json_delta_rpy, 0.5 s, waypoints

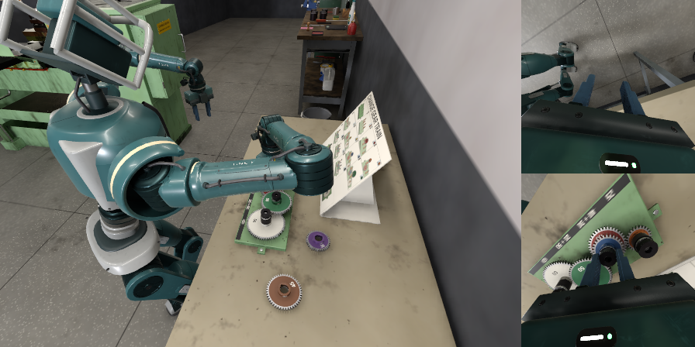R 409 -179 83, 0 0 -100, 98 22 0, 28. L 419 292 132, 0 0 -100, 100 0 0, 46. Base. Camera -33 -674 687, 47 59 -66, 77 -64 -3

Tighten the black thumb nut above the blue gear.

{"right": {"position": {"x": 1.4, "y": -0.5, "z": 0.0}, "rotation": {"roll": 0.0, "pitch": 0.0, "yaw": -67.2}, "grip": 0.00}, "left": {"position": {"x": 0.0, "y": -0.1, "z": -0.2}}, "base": {"forward": 0.0, "left": 0.2, "turn_left": 0.0}}
